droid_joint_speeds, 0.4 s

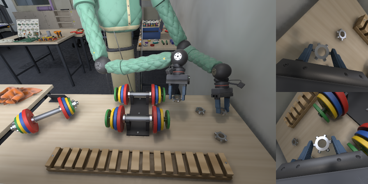R joints 29 -3 -52 87 -11 -97 98, 753 166 930, 51 -21 -84, -70 -67 -25, 58. L joints 16 29 -14 88 32 -62 21, 852 395 862, 56 -13 -82, 10 -97 22, 58. Torso joints 911. Base. Camera 1212 -159 1365, -78 19 -59, 26 96 -3

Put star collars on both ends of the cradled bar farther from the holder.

[-0.30, 0.34, 0.32, 0.66, 0.27, 0.21, 0.07, 0.56, -0.11, -0.22, 0.20, 0.21, 0.29, -0.69, 0.77, 0.56, 0.000, 0.000, 0.000, 0.000]
